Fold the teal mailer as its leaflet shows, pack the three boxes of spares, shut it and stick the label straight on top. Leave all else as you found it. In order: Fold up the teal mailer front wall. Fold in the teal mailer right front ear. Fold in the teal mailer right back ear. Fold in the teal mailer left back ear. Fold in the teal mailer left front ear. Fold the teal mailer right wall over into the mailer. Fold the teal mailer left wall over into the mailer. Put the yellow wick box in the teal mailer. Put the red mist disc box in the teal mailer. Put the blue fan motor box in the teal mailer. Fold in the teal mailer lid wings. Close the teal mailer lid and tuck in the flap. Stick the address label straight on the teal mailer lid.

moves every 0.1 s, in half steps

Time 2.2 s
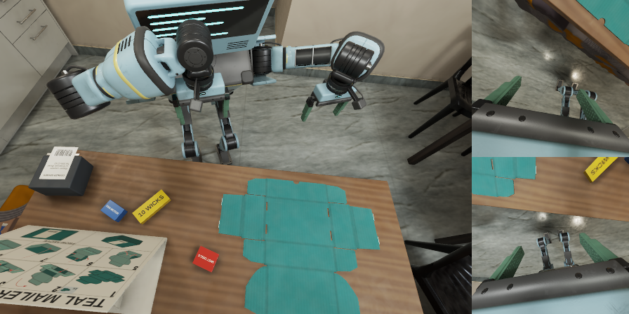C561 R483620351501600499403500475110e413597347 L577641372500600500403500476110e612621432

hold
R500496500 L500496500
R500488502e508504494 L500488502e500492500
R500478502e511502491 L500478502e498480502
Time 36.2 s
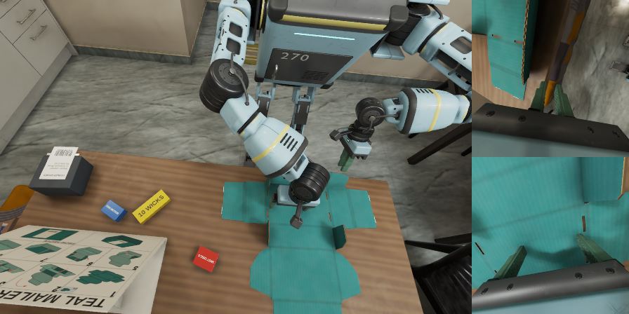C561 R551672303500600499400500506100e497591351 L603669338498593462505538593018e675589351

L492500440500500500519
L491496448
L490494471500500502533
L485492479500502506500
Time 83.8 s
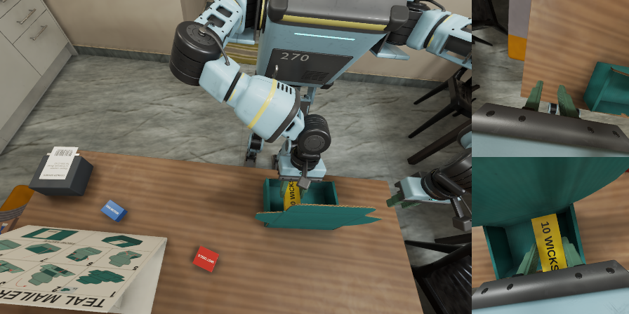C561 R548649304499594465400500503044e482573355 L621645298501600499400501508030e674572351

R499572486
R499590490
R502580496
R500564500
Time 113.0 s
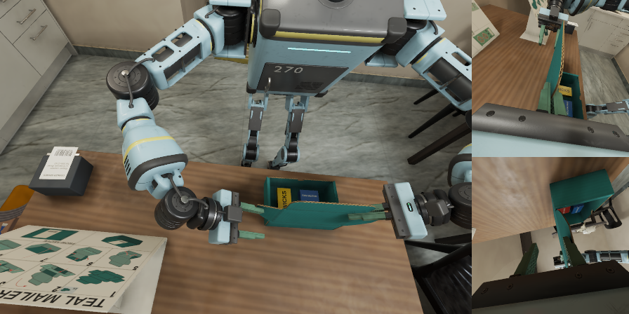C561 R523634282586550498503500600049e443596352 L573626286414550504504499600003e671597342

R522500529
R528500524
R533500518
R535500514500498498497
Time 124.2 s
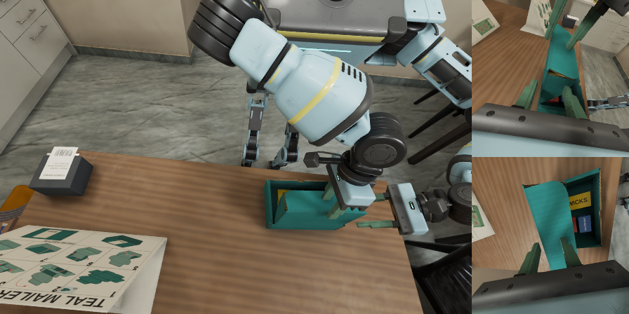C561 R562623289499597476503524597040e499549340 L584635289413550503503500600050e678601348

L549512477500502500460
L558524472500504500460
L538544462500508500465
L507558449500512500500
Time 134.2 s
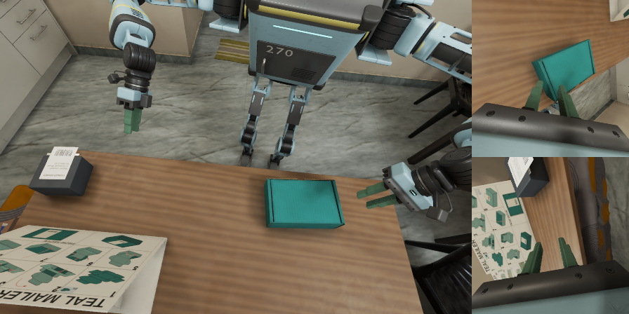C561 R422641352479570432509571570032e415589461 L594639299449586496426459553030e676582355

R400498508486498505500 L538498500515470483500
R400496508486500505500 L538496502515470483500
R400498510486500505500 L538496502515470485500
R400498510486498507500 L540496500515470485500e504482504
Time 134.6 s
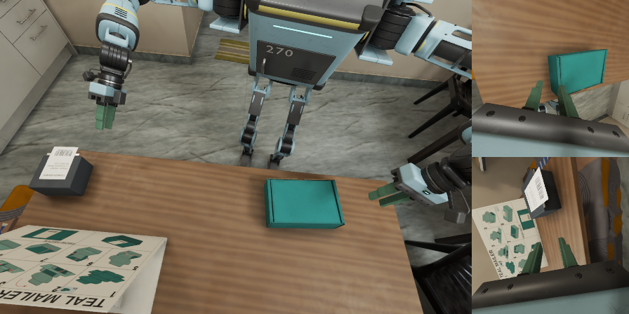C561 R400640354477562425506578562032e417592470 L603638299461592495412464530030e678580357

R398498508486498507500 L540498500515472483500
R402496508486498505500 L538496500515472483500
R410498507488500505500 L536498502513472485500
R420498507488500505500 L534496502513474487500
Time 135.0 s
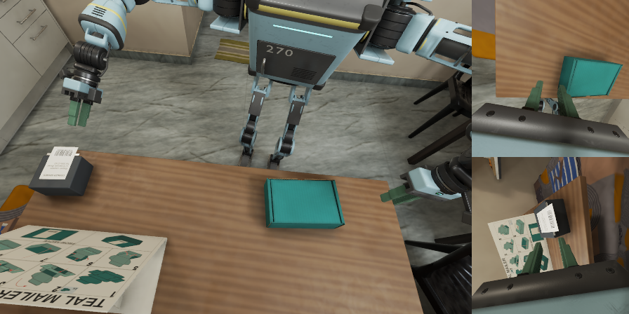C561 R380639355475553419502584554032e417591471 L611637299473596498404473507030e678577357

R432498504490498505500 L524498501510482491500
R442498505492498504500 L510500499504492496500
R464498504
R484500501
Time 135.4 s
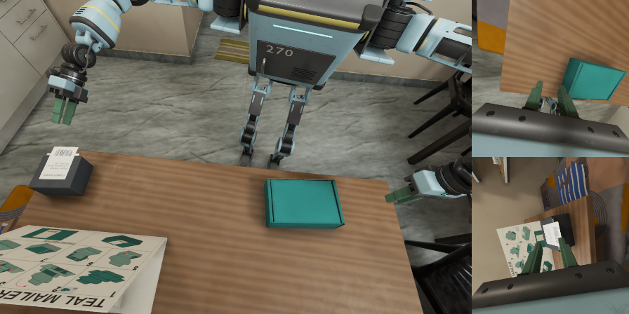C561 R369639356475549416500586550032e417591468 L613637299476597500403476500030e677576357

hold
hold
hold
hold
hold
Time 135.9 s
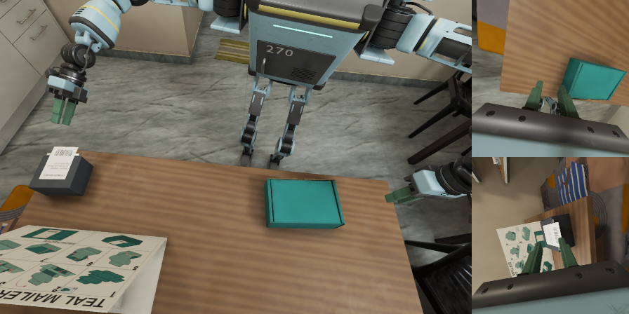C561 R369639356475549416500586550032e417591468 L613637299476597500403476500030e677576357

R502500500
hold
hold
R498502498498502500500
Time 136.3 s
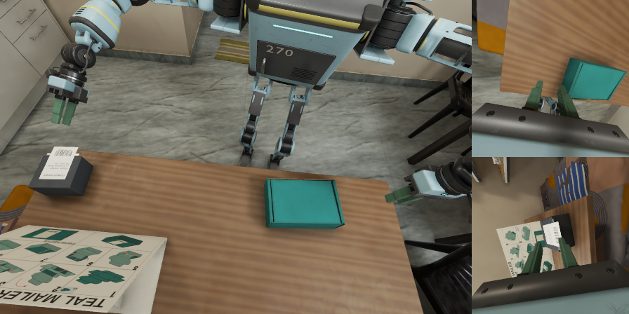C561 R369639356475548416500587550032e417591468 L613637299475597500403475500030e677576357

R484512495492508502500
R471524490486514505500
R473528488482514505500
R479526487480512505500
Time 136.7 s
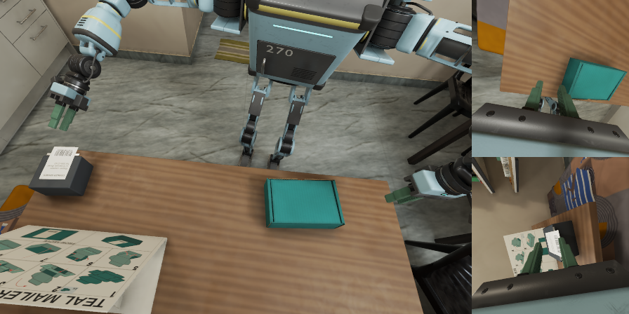C561 R364644354466538414501591541032e416591464 L613637299476597500403476500030e677576357

R487524489480506505500
R497522488478500503500
R509522487478496501500
R517522489478492499500
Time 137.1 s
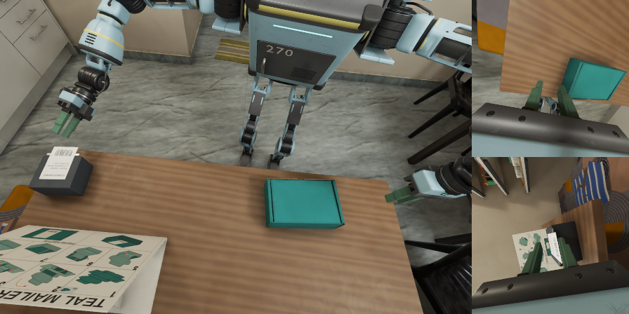C561 R365649351466523409499597525032e415592457 L613637299476597500403476500030e677576357

R527522490478488497500
R533522490480484495500
R523514481486488497500e500520474
R504508470492496498500e502518472
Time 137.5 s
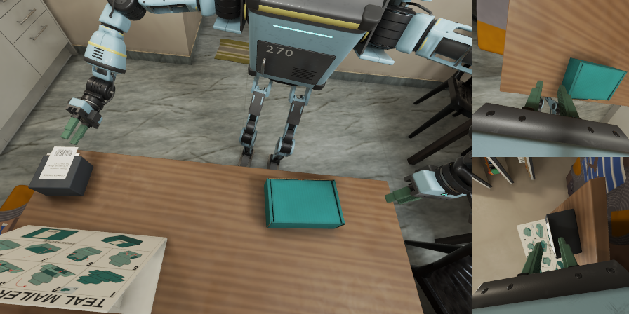C561 R370653347475512404500599513032e415596451 L613637299476597500403476500030e677576357

R496504464496500500500
R494502466496500500468
R497504478
hold
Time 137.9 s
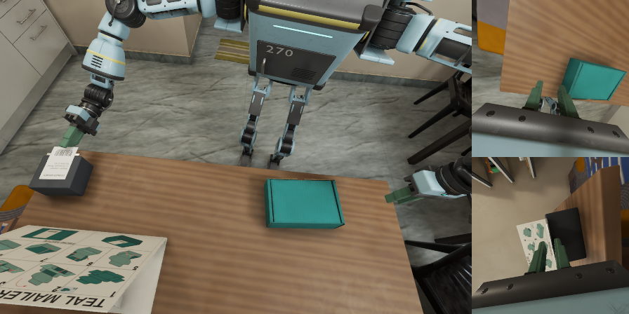C561 R369653342475510404500599511010e415598444 L613637299476597500403476500030e677576357

hold
hold
hold
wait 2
R500498500
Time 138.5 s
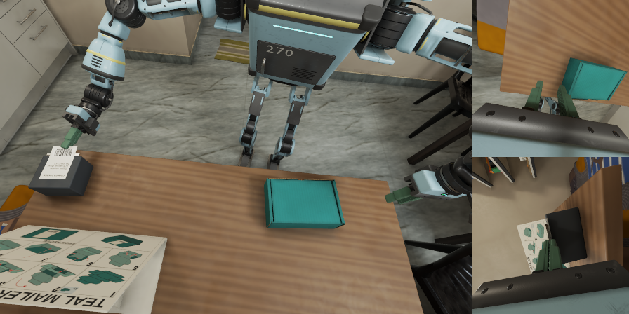C561 R369653342475510404500599510000e415598444 L613637299475597500403475500030e677576357

R500490500
R500478500
R500464502
R500456504
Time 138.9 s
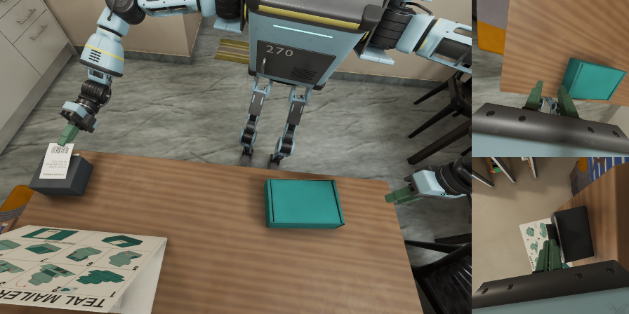C561 R369647342474510404500599511000e415597447 L613637299475597500403475500030e677576357

R500448504
R500446504
R500466504
R500488502
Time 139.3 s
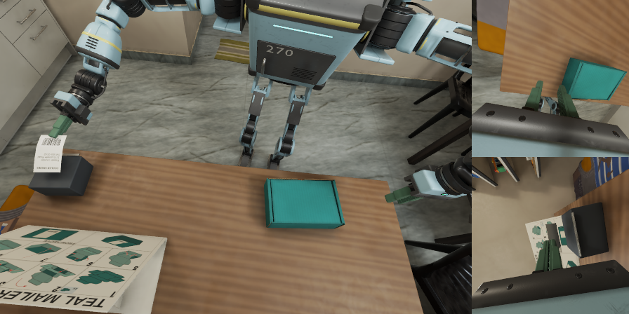C561 R369639343474510404500599511000e415593453 L613637299475597500403475500030e677576357

hold
hold
hold
R544502493
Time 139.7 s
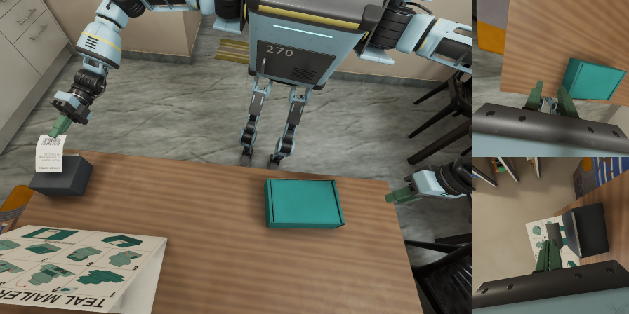C561 R370639343474510404500599511000e415593454 L613637299476597500403476500030e677576357

R587502487
R607502484
R605502484
R605504484
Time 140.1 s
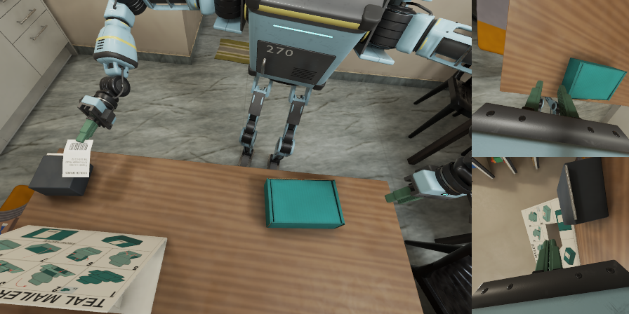C561 R393639339474510404500599511000e415593457 L613637299475597500403475500030e677576357

R603504484
R603502484
R603502484e498500468
R605504484
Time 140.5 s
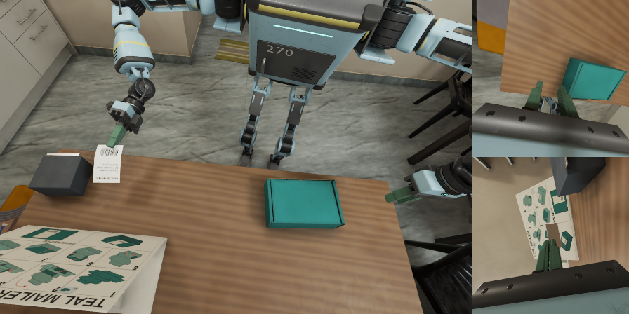C561 R415640336474510404500599511000e415594453 L613637299475597500403475500030e677576357

R603502482
R603506484500500500500
R603500484
R603502484e508512429
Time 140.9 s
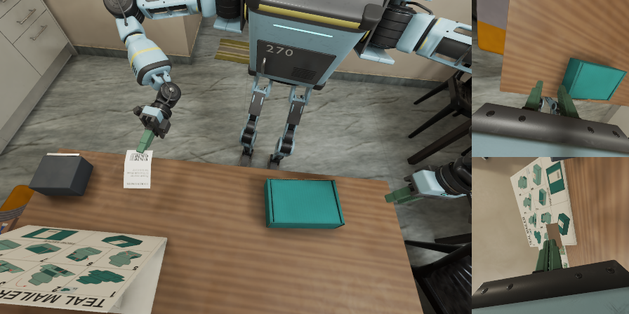C561 R438640332474510404500599511000e415596442 L613637299476597500403476500030e677576357

R605502484e511512421
R605502482e519518415
R603502484e525522414
R603502484
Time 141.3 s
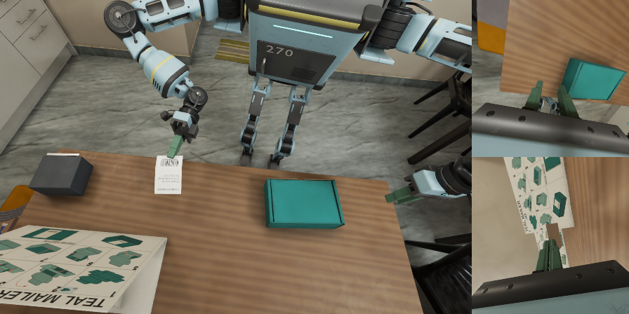C561 R461641329474510404500599511000e419600424 L613637299476597500403476500030e677576357

R603504484
R605502484
R605502484
R605502484e563528414
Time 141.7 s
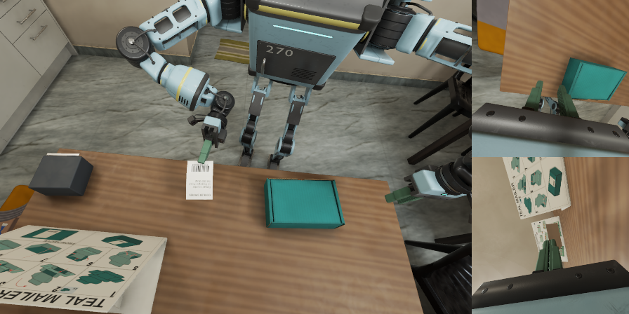C561 R483642325474510404500599511000e429607405 L613637299476597500403476500030e677576357

R603502484e571526418 L492500500
R605502484 L458502499
R603504484 L420504495
R603504484 L399502494
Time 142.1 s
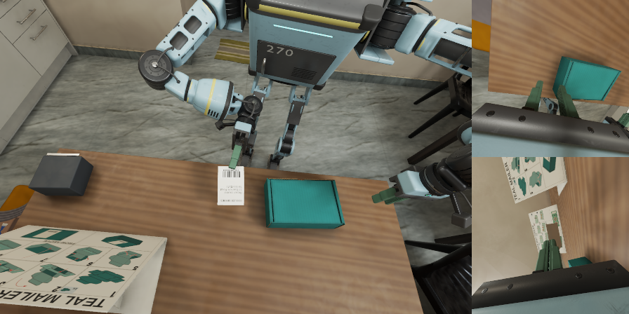C561 R506642321474510404500599511000e446613389 L601637298476597500403476500030e672575353

R601502484 L399502494e433488454
R603500484 L400502496e429486456
R603502486e597506452 L402500496500500500500e425488460
R603502484e601492454 L400500496e424492463
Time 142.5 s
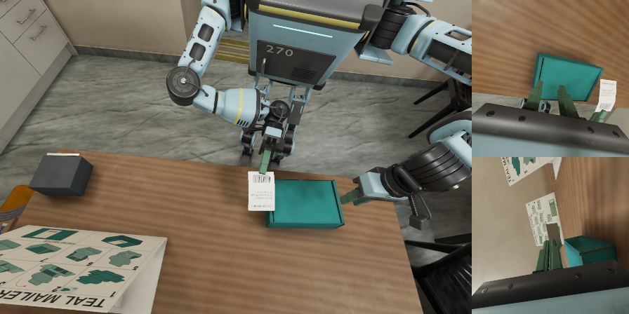C561 R529643318474510404500599511000e466618378 L580638297476597500403476500030e657573343

R603502484e602494462 L399504494e420496467
R599502486e600488468 L406504496e422500473
R591502486e593490478 L412502495e424502476
R574500490 L430500496e437500484
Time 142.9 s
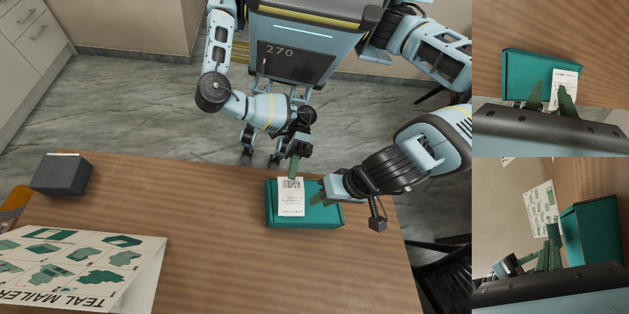C561 R550643315474510404500599511000e488616371 L560638296476597500403476500030e640573337

R552502493 L448502497
R528502496 L474502500
L492500500
hold
hold
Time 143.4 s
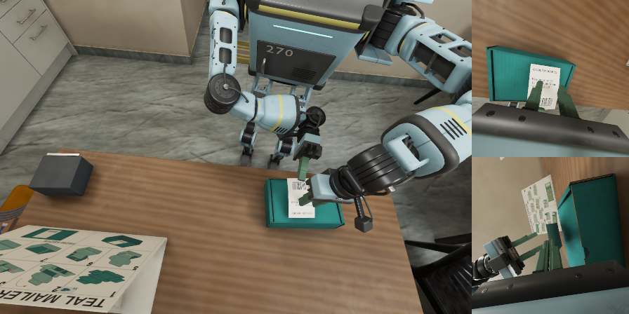C561 R555643314474511404500599511000e495617370 L554639296476597500403476500030e633573335

R500500500
hold
R502504500 L502506498
R502514502498504500500 L504516496
R502524504498506500500 L504526494500502500500
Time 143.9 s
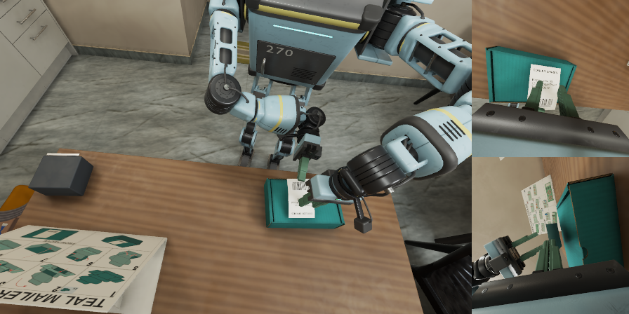C561 R555645314473510404500599510000e496618371 L555640296476597500403476500030e633574335

R502528504 L504528494
R500528504 L502534496
R500528506 L500546498
R500522506 L500552498
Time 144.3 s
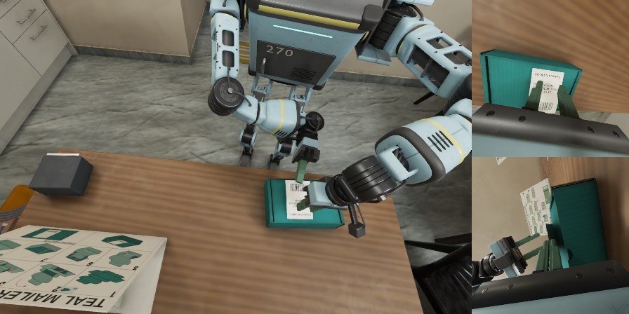C561 R555651315472510405500600510000e498621372 L555648295476597500403476501030e633578334

L500548498e492518496
L500538500
L500528500
L500520500
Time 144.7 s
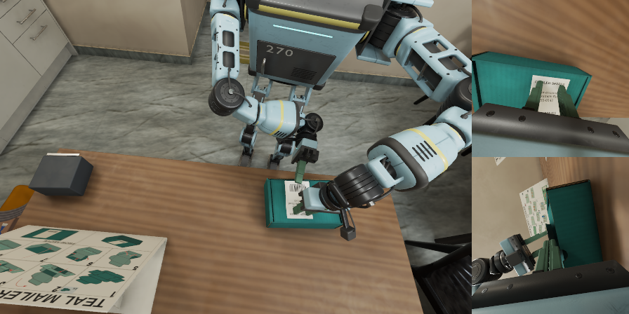C561 R555652315472510405500600510000e498622373 L555656295476597500403476501030e632581334

hold
hold
hold
R500498500500500500510
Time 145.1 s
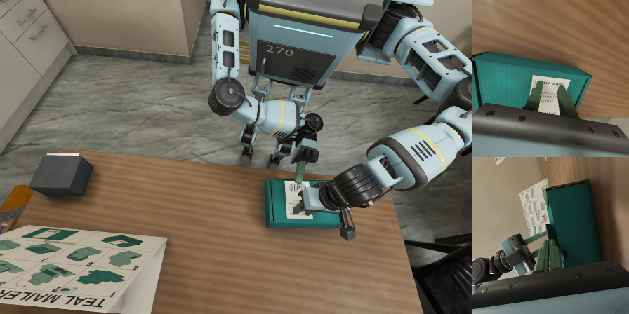C561 R555652315472510405500599510000e498622373 L555656295476597500403476501030e632581334

R500494500500500500514
R500492502
R500492502
R500494502
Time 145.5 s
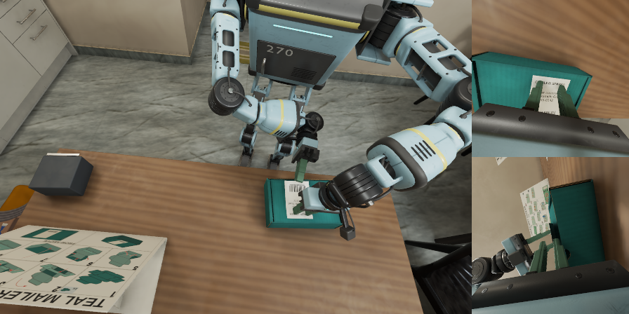C561 R555651316472510405500600510014e498621372 L555656295476597500403476501030e631581334

R500498504
R499500514
R500502530
R501502542
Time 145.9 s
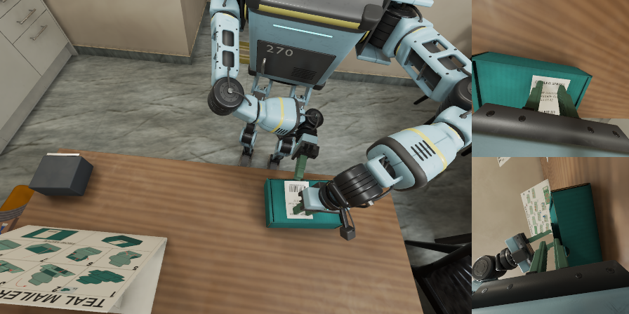C561 R555650320472510405500600510014e498622372 L555656295476597500403476501030e631581334

R501500546
R500500528
hold
R500500498
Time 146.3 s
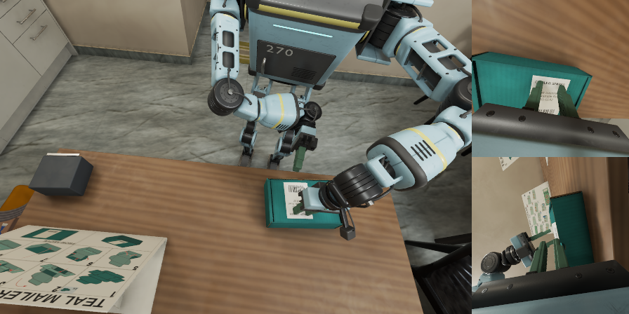C561 R555650326472510405500600510014e498623373 L555656295476597499403476501030e631581334

hold
R494500498502500500540 L500514500
R464500498502500500540 L500502500
R430498500500500500540 L500488506
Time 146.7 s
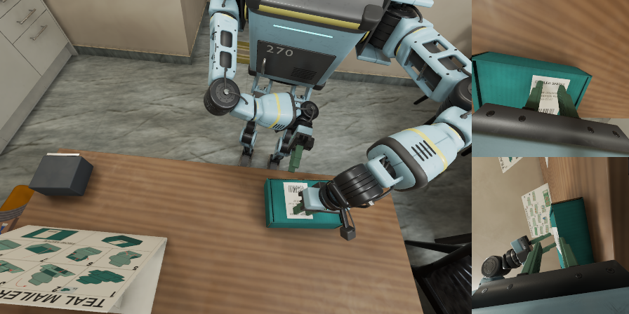C561 R550650326472510405500599511041e494622373 L555655295476597500403476501030e632581334

R414498503500500500540 L500486536
R414498507500500500540 L500492564
R414496507500500500527 L501514550e518492505
R414498505 L501528518
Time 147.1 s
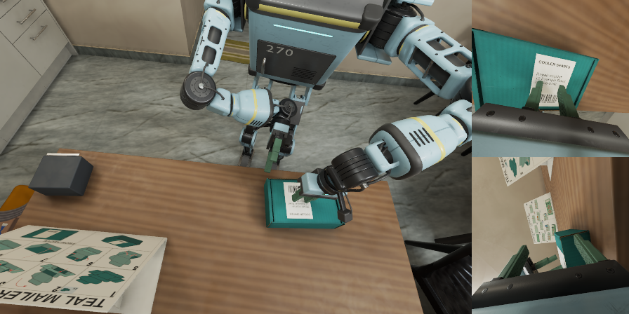C561 R531649328472510405500599511089e477619374 L555656304476597500403476501030e636579335

R414498501 L500524502
R420500503 L500514500
R450500501 L500500500
R482500499 L498486506
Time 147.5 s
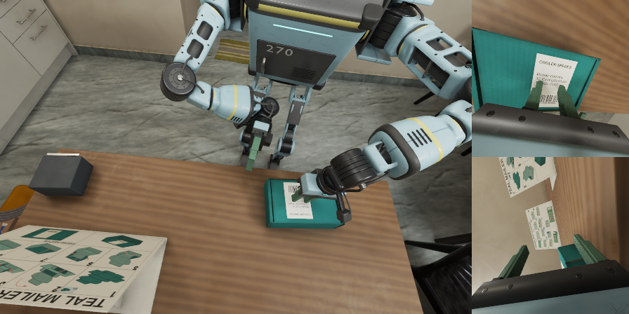C561 R518649328472510405500599511089e462614378 L555655305476597500403476501030e636579335

L500484536
L502492562e520480507
L501514548
L499528518
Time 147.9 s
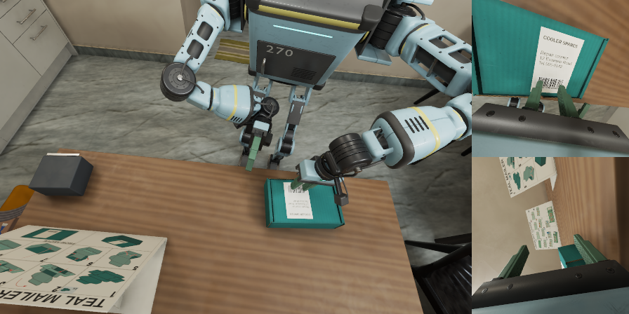C561 R518649328472510405500599511089e462615378 L556656314476597500403476501030e639577336

L498522500
L500514500
hold
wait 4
R500500496
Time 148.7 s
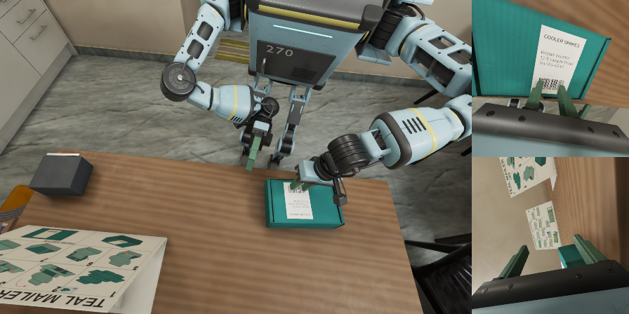C561 R518649328472510405500599511089e462615378 L556656314476597500403476501030e638577336

hold
hold
hold
R490492501 L502474500
R480482503 L508434500502500500540
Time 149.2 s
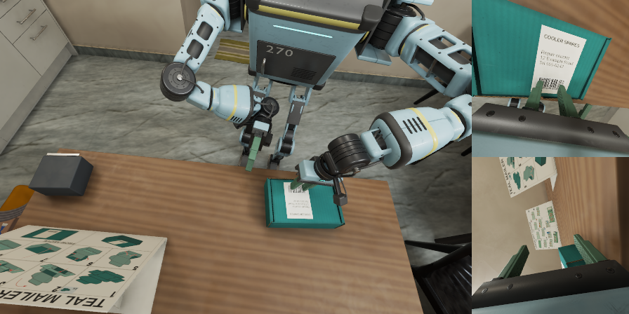C561 R517648328472510405500599511089e461614378 L556655314477597500403477501030e639577336

R476476505 L530416494500500496540e527454514
R476478505 L556430495499500490540
R478478505 L576446493499500486540
R476478503 L586458493501500484500
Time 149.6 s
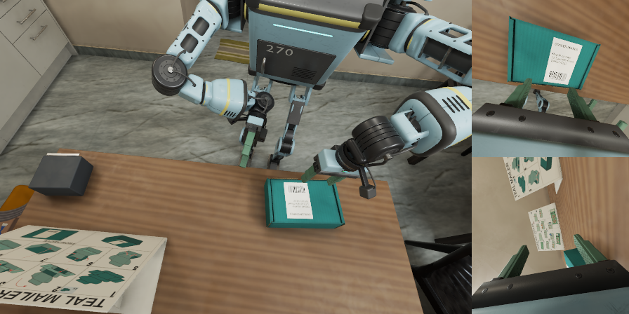C561 R512643329472510405500599511089e456610380 L566639313483598500402483501078e647568340

R476476503 L590458491501500482500e544472525
R476478505 L590458493501500482500
R476478505 L590458493501500482500
R480478503 L584462493501500484500
